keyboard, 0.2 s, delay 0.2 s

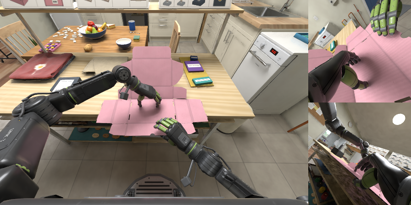R 21 469 236, -62 54 57, -40 -84 36, 35, tips 16 20 125, 21 69 125, 4 70 125, -12 69 122, -27 71 109. L -28 484 390, 1 100 2, -100 1 -3, 73, tips 15 -3 124, 21 -91 125, 4 -91 125, -12 -92 122, -27 -91 109. Base. Head 0 50. Camera 1301, 0 77 64, 100 0 0

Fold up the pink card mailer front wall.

R> r15 w22 k2 e4 l2 x35 thumb 3 20 -11 index -1 -12 -4 middle 1 -6 -2 L> x4 middle 1 1 0
